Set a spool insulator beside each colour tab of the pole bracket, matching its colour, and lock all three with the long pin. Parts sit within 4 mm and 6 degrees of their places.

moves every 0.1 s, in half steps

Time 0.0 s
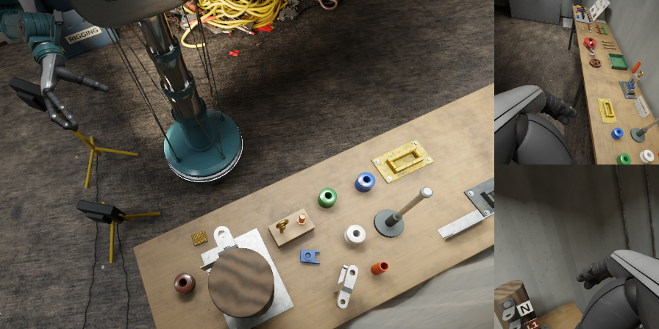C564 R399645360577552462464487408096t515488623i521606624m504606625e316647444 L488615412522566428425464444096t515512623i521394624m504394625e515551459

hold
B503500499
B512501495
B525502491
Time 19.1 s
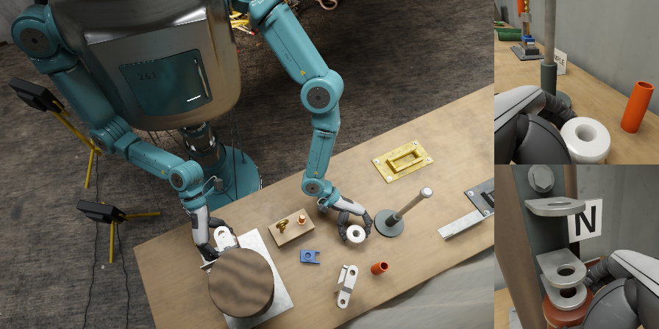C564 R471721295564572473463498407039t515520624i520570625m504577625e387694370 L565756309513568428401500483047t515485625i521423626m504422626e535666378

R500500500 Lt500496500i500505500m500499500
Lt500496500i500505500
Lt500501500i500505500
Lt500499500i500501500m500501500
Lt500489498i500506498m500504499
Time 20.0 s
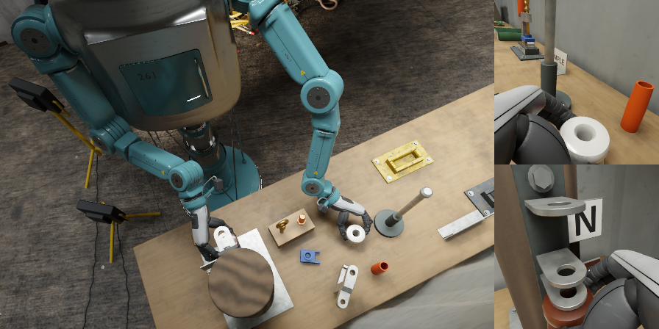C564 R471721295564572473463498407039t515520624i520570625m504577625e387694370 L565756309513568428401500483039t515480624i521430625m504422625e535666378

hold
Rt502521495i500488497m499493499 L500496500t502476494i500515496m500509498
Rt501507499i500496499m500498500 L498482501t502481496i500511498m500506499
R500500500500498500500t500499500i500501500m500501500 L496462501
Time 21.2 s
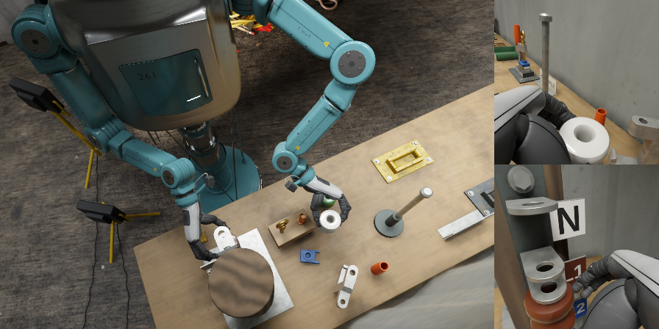C564 R464721298564572474464498407062t515509624i521585626m504587625e382696373 L539720311506568427400500491039t514480624i520430625m504423625e549643379

R433492526500488500500e417510510 L406438501500512500500
R422480532502478499500e389500500 L403444501500512500500e481478469
R423466539502470499500e380488495 L401448501500514500500
R428454545500468497500e382474491 L399452502500516500500
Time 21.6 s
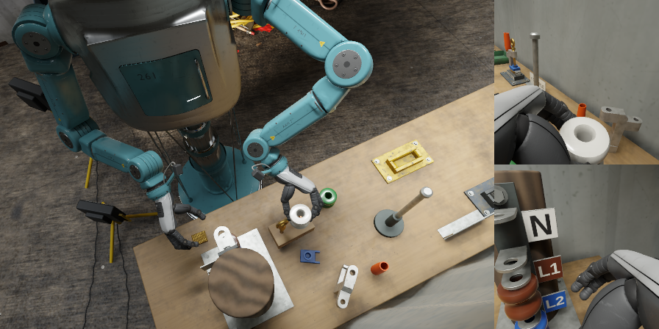C564 R448715306568572485480499402061t515509624i521584626m504584625e361696374 L517709311499568427400500501039t514480624i521430625m504423625e545638373

R435446547500468497500 L399460502500516500500
R441442548502468499500 L398464500498516501500e453486454
R445442547502468499500 L395468500500518500500e440476446
R451444542502470499500 L394472499500520500500e431466443
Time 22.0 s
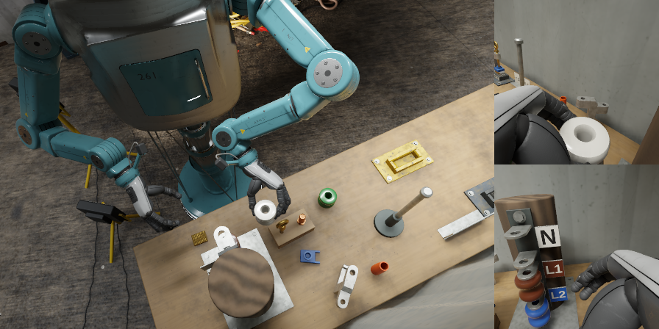C564 R436703317570571501503499400061t515509624i521584626m504584625e338687371 L495701312490568428401500514039t514480624i521430625m504423625e535635363

R466456531502478499500 L397478499501520502500e426472450
R479470518502486499500 L404482495501518502500e427472457
R491486511502492499500 L427490494500514500500e441478468
R497496503 L452494493500510500500t504473493
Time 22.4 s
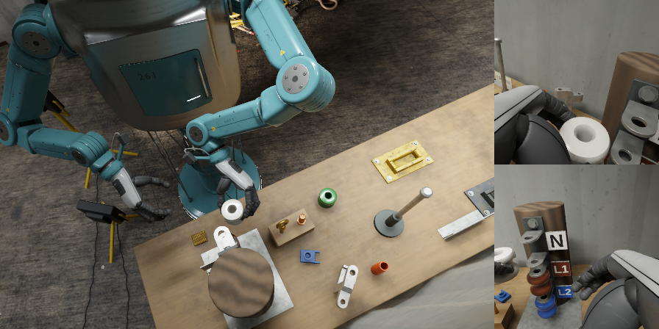C564 R431698321570571508512500401061t515509624i521584626m504584625e328679369 L476698311481568429403500526039t514480624i521430625m504423625e520629354

L476498494500506500500
hold
hold
hold
L499498490501500502500
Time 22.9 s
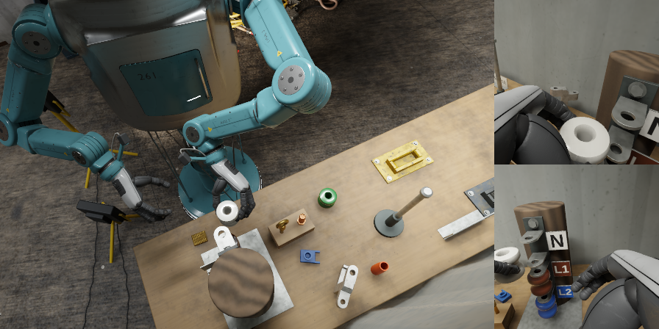C564 R432698321570571509512500401061t515509624i521584626m504584625e328679369 L474698311480568430404500527039t515480624i521430625m504423625e518629353

L496498477
L495498470501500502500
L494500465
L493498458
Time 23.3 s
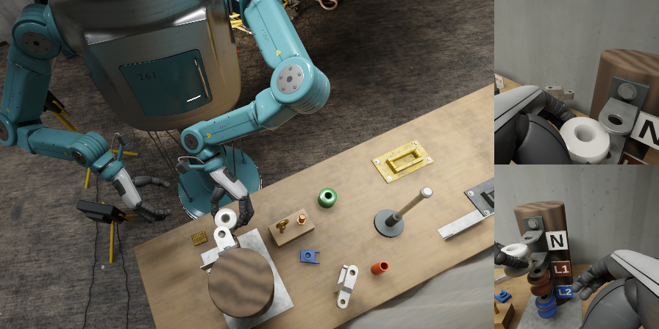C564 R432698321570571509512500401061t515509624i521584626m504584625e328679369 L473698304479569431404499527039t515480624i521430625m504423625e517628353

L494498456
L495500460
L497502471
L498500486
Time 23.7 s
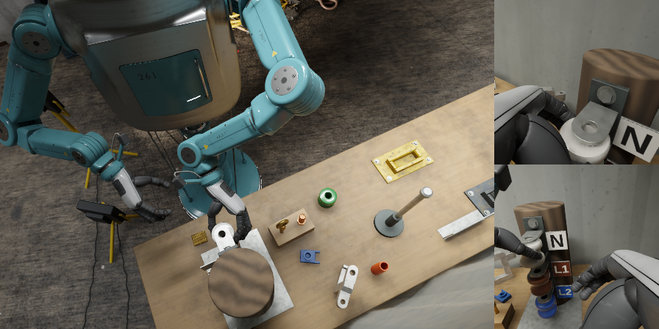C564 R432698321570571509512500401061t515509624i521584626m504584625e328679369 L472698296479569431404499527039t515480624i521430625m504423625e514628352

hold
hold
L500500500t503479495i500512497m500507498
L500500500500498500500t501493499i500504499m500502499
Lt500501500i500499500m500499500
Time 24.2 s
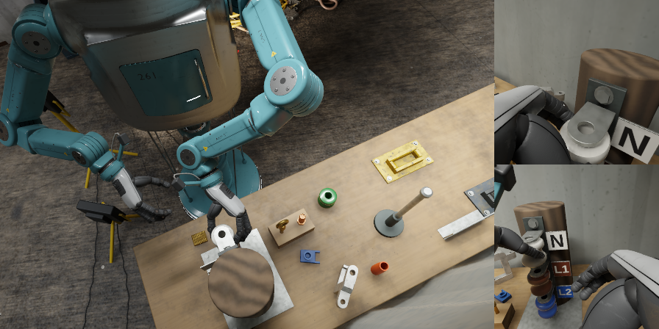C564 R432698321570571509512500401061t515509624i521584626m504584625e328679369 L472699295480569430404499527041t515482624i521429625m504422625e514628352

Lt500501500i500499500m500499500
Lt500501500i500498500m500498500
L500500503t500502500i500498500m500498500
L505500515t500506500i500493500m500494500
L509500529500502500500t500509500i500487500m500491500
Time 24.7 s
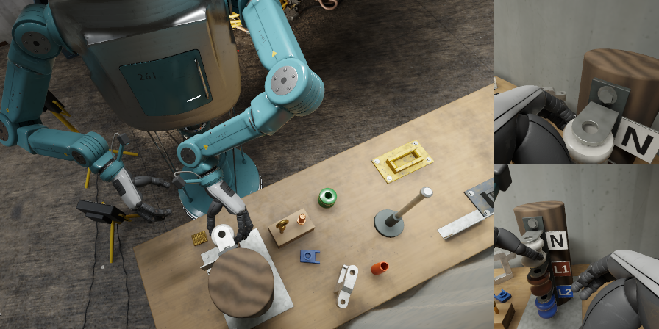C564 R432698321570571509512500401061t515509624i521584626m504584625e328679369 L472698298480569430404499527051t515487624i521423625m504417625e514628352

L512500542t500506500i500489500m500494500
L512502551i500495500m500499500
L512502561502496499500m500502500
L512502566502492499500
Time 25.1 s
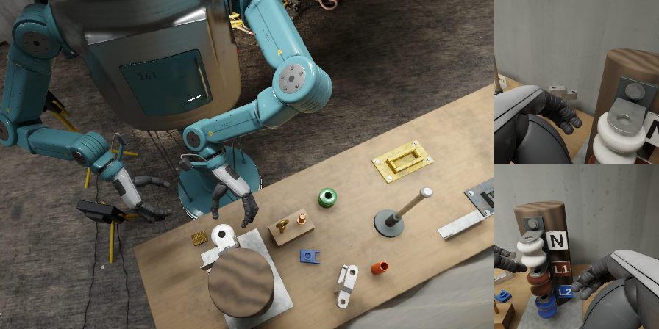C564 R432698321570571509512500401061t515509624i521584626m504584625e328679369 L475699309481569430403499526061t515491624i521415625m504414625e518628353

L508502556503490497500
L504500539503490497500
L500500518
hold
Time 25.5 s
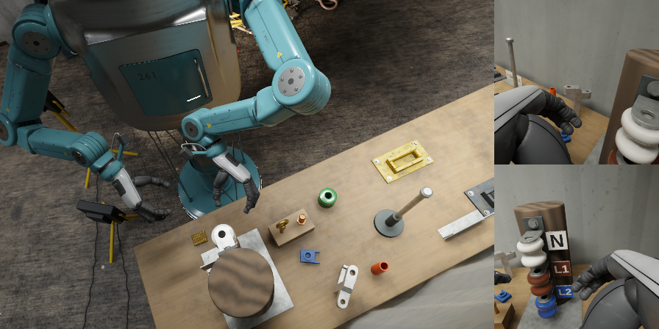C564 R432698321570571509512500401061t515509624i521584626m504584625e328679369 L476699316485570430402500521061t515491624i521415625m504415625e518630353

hold
hold
B500502501
B499508503
L503500500 B497518506
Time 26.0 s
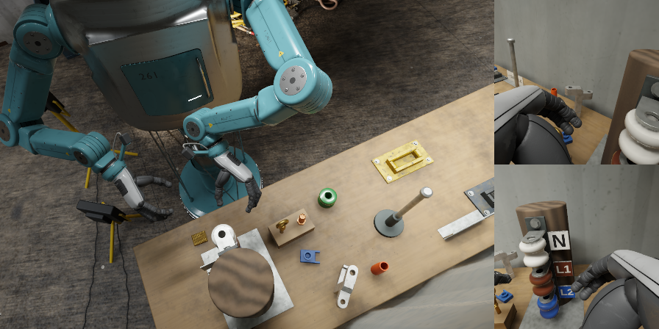C564 R434698322570570509513500401061t515509624i521584626m504584625e330679369 L478699317486570430402500520061t515491624i521415625m504415625e519630354

B496528510
B495536513
B494543516
B493550518
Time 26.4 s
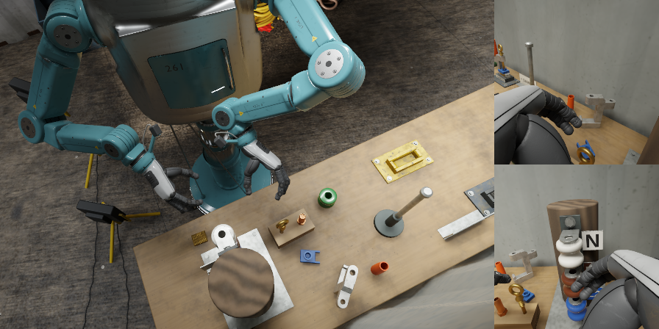C564 R455698328570571512517500401061t515509624i521584626m504584625e346679371 L500699326489570430401500516061t515491624i521415625m504415625e536630363

B492556520
B492560522
B491563523
B490565524
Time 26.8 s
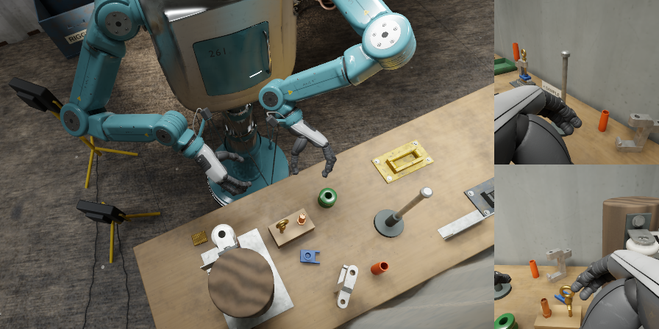C564 R487698340569571517524500403061t515509624i521584626m504584625e374679375 L532699341494570429400500509061t515491624i521415625m504415625e565630380

B490566524
B491566524
B491564524
B491560522
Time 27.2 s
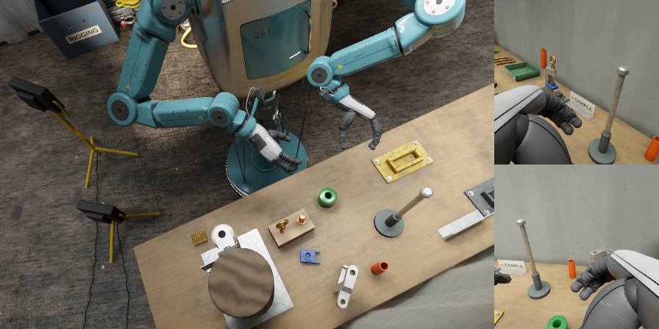C564 R520698356567571522531500405061t515509624i521584626m504584625e405679382 L565699360499570429400500501061t515491624i521415625m504415625e595630402

B492556520
B493551519
B494544517
R499500498 L499500498 B495536513
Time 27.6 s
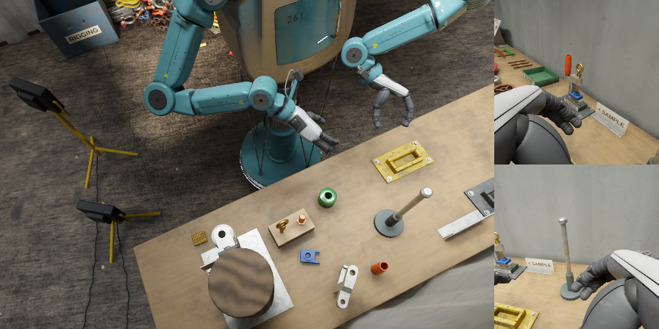C564 R544698369566571526536500407061t515509624i521584626m504584625e429679389 L589699376503570429400500496061t515491624i521415625m504415625e617630420

B496529510
B497520507
B498511504
hold
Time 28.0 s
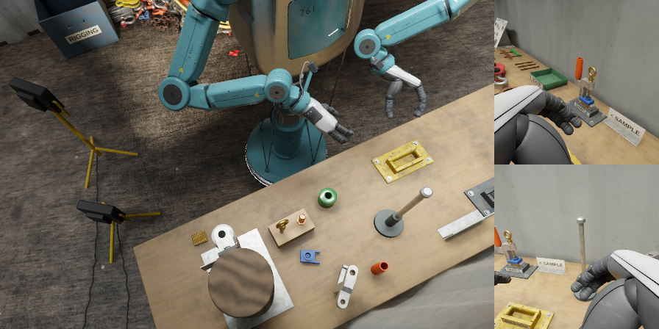C564 R552698374565571527538500408061t515509624i521584626m504584625e439679393 L597699382504570429400500494061t515491624i521415625m504415625e626630428

hold
hold
hold
hold
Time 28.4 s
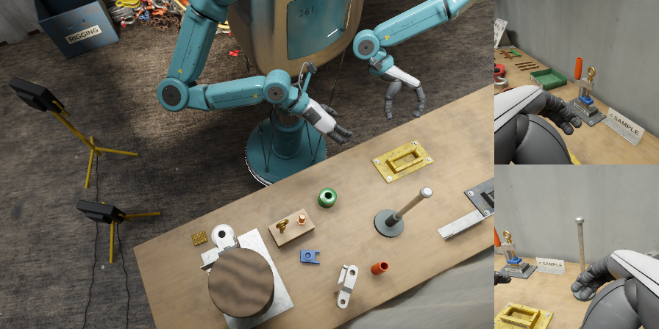C564 R551698374566571527538500407061t515509624i521584626m504584625e439679393 L596699381504570429400500494061t515491624i521415625m504415625e626630428

hold
hold
R510492487498498501500t500502500i500498500m500498500
R522484471497498505500t500505500i500496500m500495500
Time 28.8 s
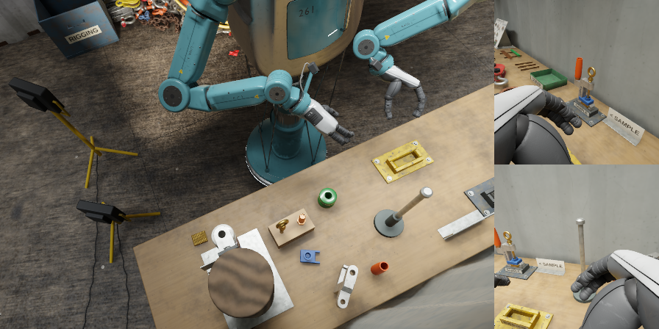C564 R552697373565571527539500408060t515509624i521584626m504584625e440679392 L596699381504570429400500494061t515491624i521415625m504415625e626630428

R537476450493496511500i500496500m500495500
R546468434492494515500t500505500i500495500m500495500
R554464425490492516500t500499500i500499500m499500500
R560462422490492519500t500505500i500496500m500498500
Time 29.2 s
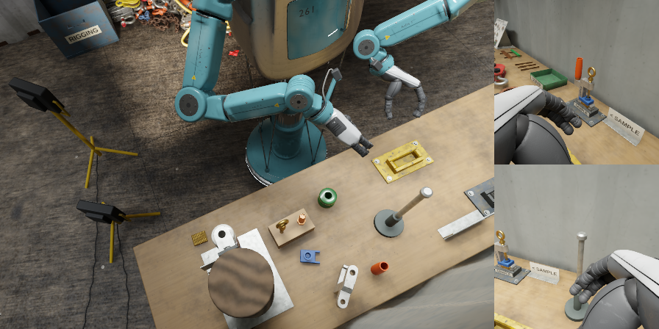C564 R563690358555580525543499410051t515513624i521579626m504579625e453675380 L596699381504570429400500494061t515491624i521415625m504415625e626630428

R563462423488492520500t500501500i500498500m500499500
R563464423487492522500t500504500i500497500m500498500
R562468421485490523500t500501500i500500499
R562468421484490524500
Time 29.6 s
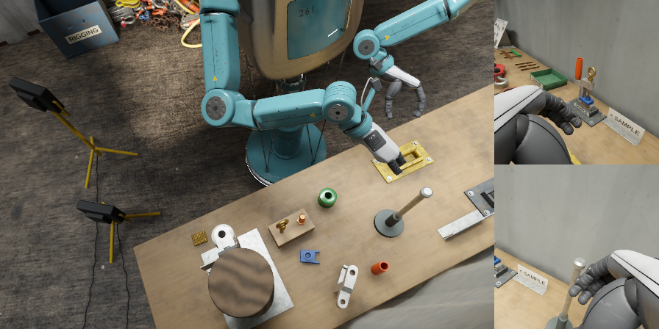C564 R576683340539590521550498413045t515516625i521577625m504577625e474666368 L596699381504570429400500494061t515491624i521415625m504415625e626630428

R563470423482490526500i500501500
R564472424482490526500
R562476428484490527500m500501500
R558482435484490524500
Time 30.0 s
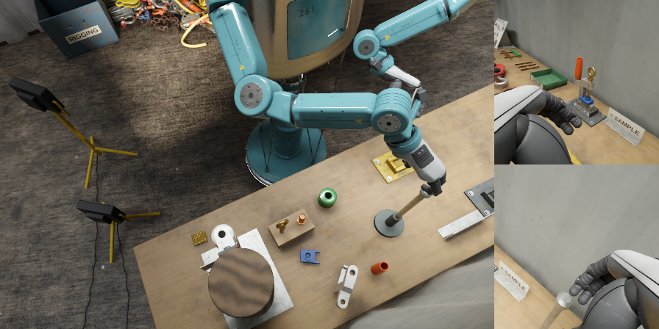C564 R588678324518597513557500418046t515517625i521577625m504577625e496651364 L596699381504570429400500494061t515491624i521415625m504415625e626630428

R543490452487492519500
R527498469489496512500
R511502485494498505500
hold
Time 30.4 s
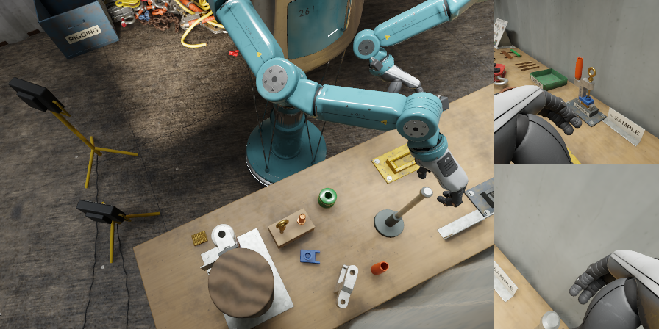C564 R593677319510599508560500420046t515517625i521577625m504578625e509642367 L596699381504570429400500494061t515491624i521415625m504415625e626630428

hold
hold
hold
hold
R503516500
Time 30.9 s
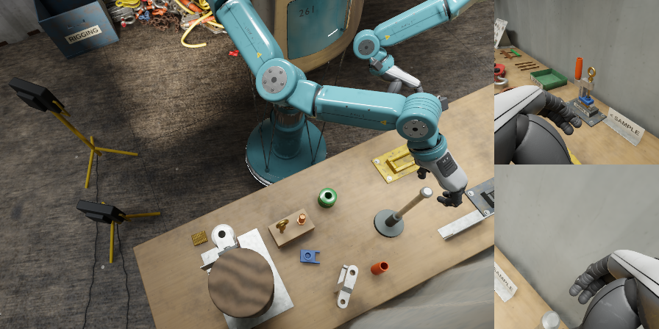C564 R593677318510599507560500420046t515517625i521577625m504578625e509642367 L596699381504570429400500494061t515491624i521415625m504415625e626630428

R506532500
R506540500
R504542502t500503500i500497500m500497500
R503542503t500505500i500495500m500495500
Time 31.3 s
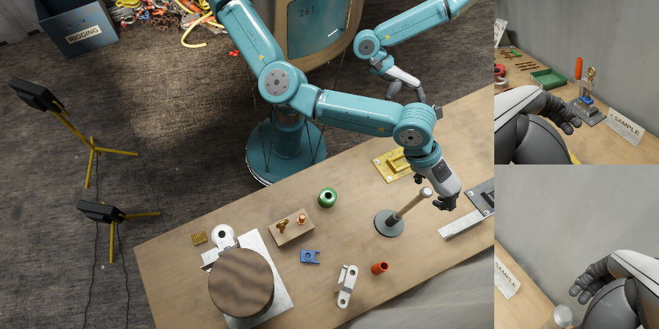C564 R594686319510599508560500420043t515518625i521576625m504576625e510645368 L596699381504570429400500494061t515491624i521415625m504415625e626630428

R504534502t500505500i500495500m500495500
R503520500t500505500i500495500m500495500
Rt500504500i500495500m500495500
R500500500t500504500i500495500m500495500
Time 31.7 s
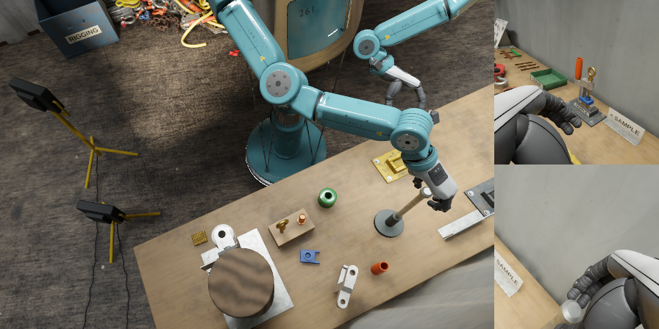C564 R594690319510599508560500420031t516524625i521569625m504569625e510647369 L596699381504570429400500494061t515491624i521415625m504415625e626630428

Rt500505500i500495500m500495500
Rt500505500i500495500m500495500
Rt500505500i500495500m500495500
Rt499500500i500499500m500495500
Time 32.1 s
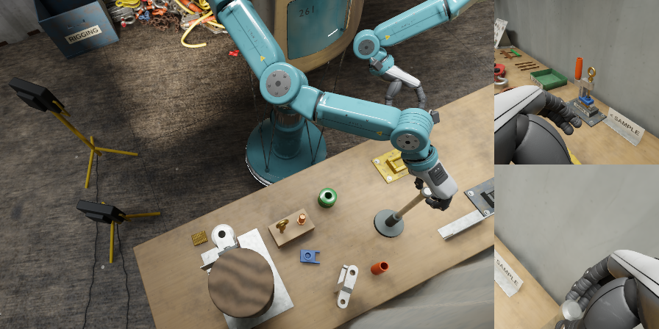C564 R594690319510599508560500420022t515527625i521565626m504564625e510647369 L596699381504570429400500494061t515491624i521415625m504415625e626630428

Rm500495500
Rt500507498i500495499m500499499
Rt501516495i499490497m500498498
Rt502519495i499489497m501497498
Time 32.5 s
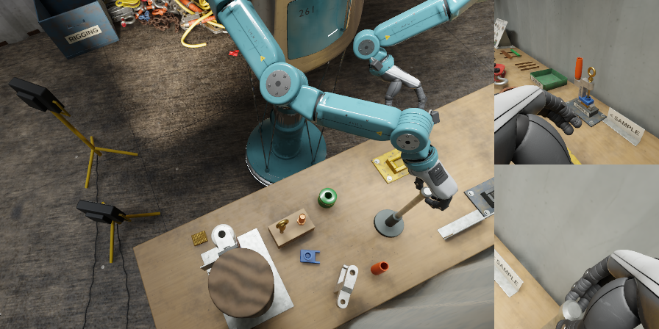C564 R594690319510599508560500420020t515528624i521564626m504563625e510647369 L596699381504570429400500494061t515491624i521415625m504415625e626630428

Rm501495498
hold
Ri499488496
Rt502517495
R500494500t502518495i500487496
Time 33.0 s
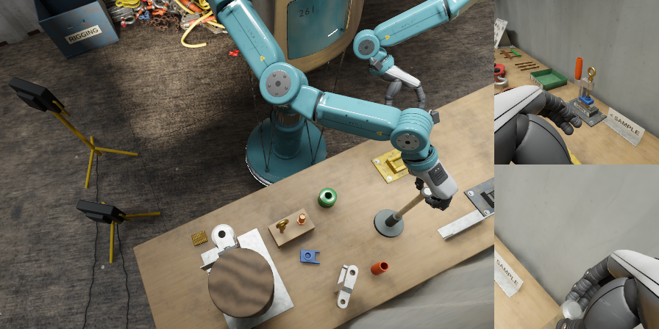C564 R594690319510599508560500420019t515529624i521564626m504563625e510647369 L596699381504570429400500494061t515491624i521415625m504415625e626630428

R500488500m500494498e498488494
R500474500t502520494i499486496
R500458500t503522493i498485495m500493497
R501438502t503522492
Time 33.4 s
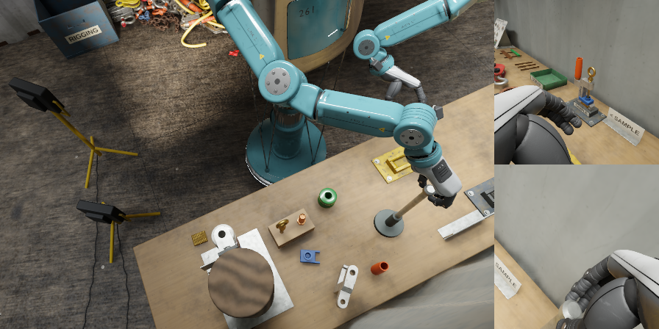C564 R594684319510599508560500420019t515529624i521564626m504563625e510645368 L596699381504570429400500494061t515491624i521415625m504415625e626630428

R500422500i499484494
R493414498500502500500
R486410496
R477408491500502500500
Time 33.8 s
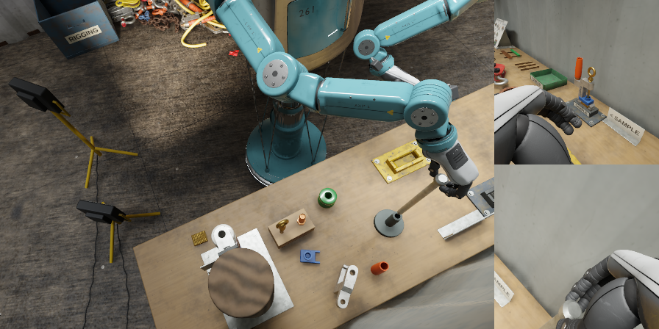C564 R592666318511599507559500420019t515529624i521564626m504562625e509637366 L596699381504570429400500494061t515491624i521415625m504415625e626630428

R463412487500504500500
R449418483500506500500
R435424479501508502500
R424428478501510502500e445470479
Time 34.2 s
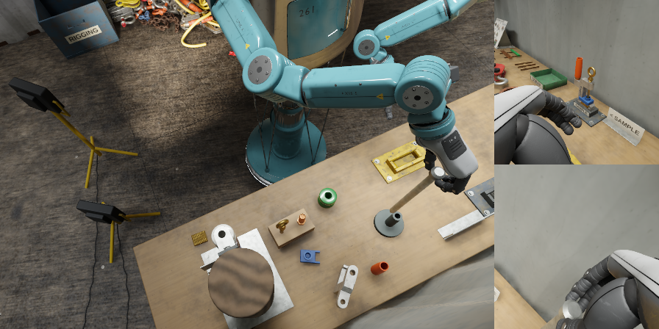C564 R581649314511599507555500417019t515529624i521564626m504562625e503630362 L596699381504570429400500494061t515491624i521415625m504415625e626630428

R415432478500510500500
R410438477500510500500
R408442479500510500500
R405448478501512502500
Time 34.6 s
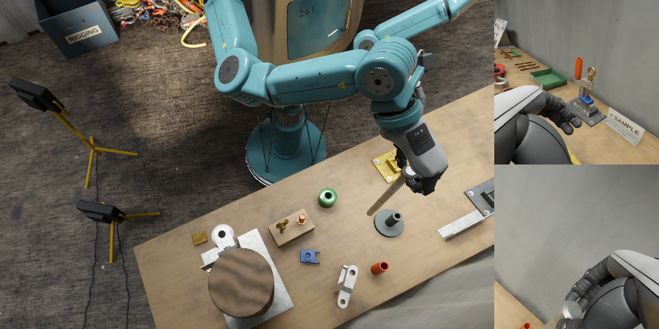C564 R561636309512599506548499413019t515529624i521564626m504562625e490626358 L596699381504570429400500494061t515491624i521415625m504415625e626630428

R404450480501512502500
R402454481500512500500
R399456481500512500500
R399460481501512502500
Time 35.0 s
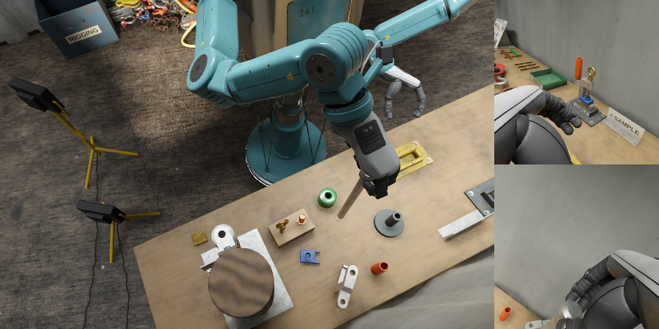C564 R539627305512599505540500408019t515529624i521564626m504562625e476624356 L596699381504570429400500494061t515491624i521415625m504415625e626630428

R398464482501514502500e439482502
R396466483500514500500e436484505
R395468485500514500500e440486507
R395474485501516502500e442490510
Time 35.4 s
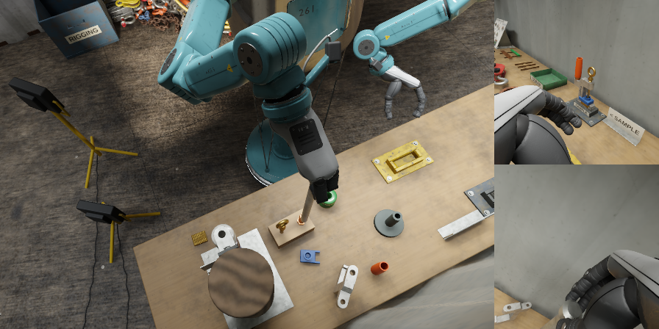C564 R517621302512599504530500405019t515529624i521564626m504562625e463621357 L596699381504570429400500494061t515491624i521415625m504415625e626630428

R396476483500516500500
R394478483500516500500
R393480486500516500500
R395486487501516502500
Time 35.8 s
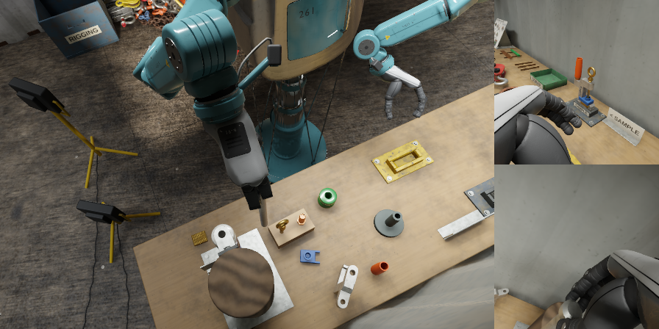C564 R497617299513599503520500402019t515529624i521564626m504562625e451620360 L596699381504570429400500494061t515491624i521415625m504415625e626630428

R400490488500516503500
R412492486498514501500
R424496488500514500500
R443500491500510500500
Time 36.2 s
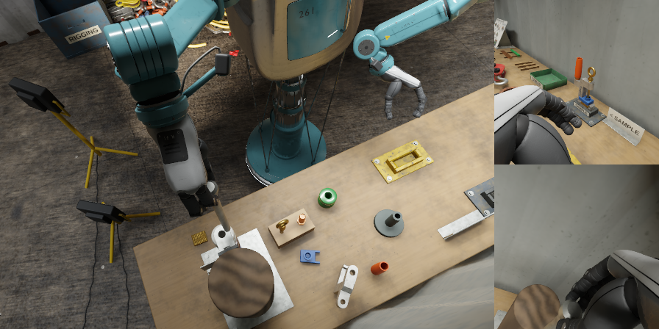C564 R476616296513599501508500400019t515529624i521564626m504562625e443619364 L596699381504570429400500494061t515491624i521415625m504415625e626630428

R458502494500508500500
R475500495
R487500498
R496498498498502501500
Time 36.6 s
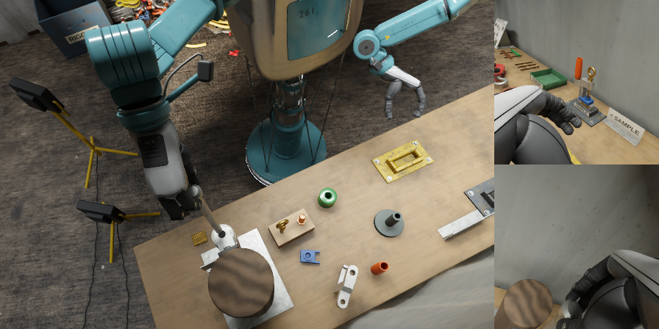C564 R471617295513599501505500400019t515529624i521564626m504562625e440619365 L596699381504570429400500494061t515491624i521415625m504415625e626630428

R500498500
hold
hold
R501500502
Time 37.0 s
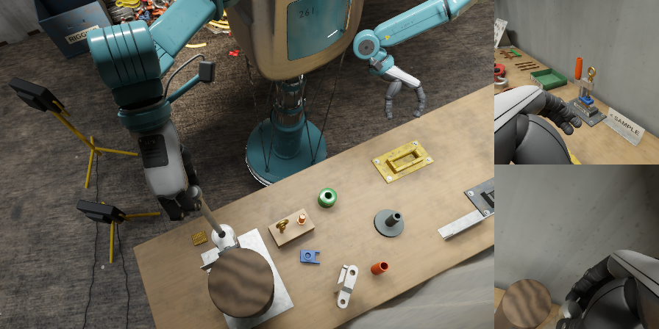C564 R471617294512599500504500400019t515529624i521564626m504562625e440620365 L596699381504570429400500494061t515491624i521415625m504415625e626630428

R503504503
R503506503
R503506503
R503506500
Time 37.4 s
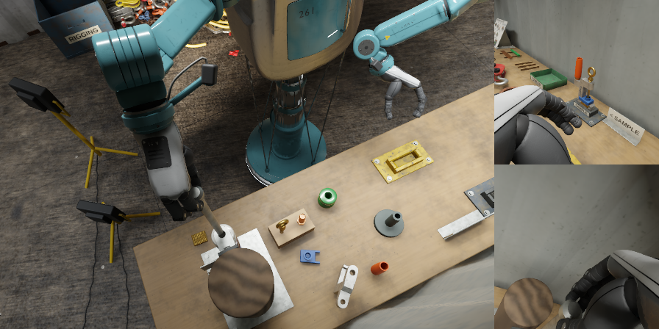C564 R471619295512599500505500400019t515529624i521564626m504562625e439621365 L596699381504570429400500494061t515491624i521415625m504415625e626630428

R503506500
R501512502
R501520502
R500530503
